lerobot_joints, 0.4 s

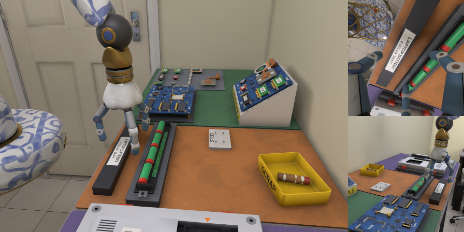R joints -10 17 -27 130 13 35 -4, 391 -84 66, 1 -1 -100, 92 -39 1, 112, tips 0 -63 147, 56 32 147, -55 32 146. Torso joints 490. Camera 339 -674 411, 25 86 -45, 96 -29 -2
{"j1.pos": -10.0, "j2.pos": 17.4, "j3.pos": -26.8, "j4.pos": 129.9, "j5.pos": 13.4, "j6.pos": 34.8, "j7.pos": -3.6, "grip.pos": 79, "thumb_x.pos": 0.0, "thumb_y.pos": -63.3, "thumb_z.pos": 146.7, "index_x.pos": 55.8, "index_y.pos": 32.0, "index_z.pos": 146.6, "middle_x.pos": -55.4, "middle_y.pos": 31.9, "middle_z.pos": 146.5, "t1.pos": 489.7}

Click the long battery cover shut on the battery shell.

{"j1.pos": -11.9, "j2.pos": 15.7, "j3.pos": -26.8, "j4.pos": 132.6, "j5.pos": 12.4, "j6.pos": 33.5, "j7.pos": -1.7, "grip.pos": 66, "thumb_x.pos": 0.0, "thumb_y.pos": -53.2, "thumb_z.pos": 146.8, "index_x.pos": 47.6, "index_y.pos": 27.6, "index_z.pos": 146.5, "middle_x.pos": -46.1, "middle_y.pos": 26.1, "middle_z.pos": 146.4, "t1.pos": 489.7}
